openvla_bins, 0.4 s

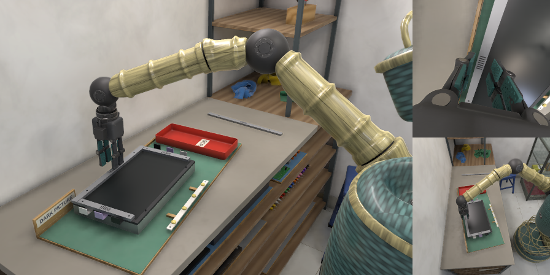R -303 71 1255, -2 89 45, 92 20 -35, 34. Camera 741, 1 -89 -46

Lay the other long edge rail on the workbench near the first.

127 147 139 128 128 128 77
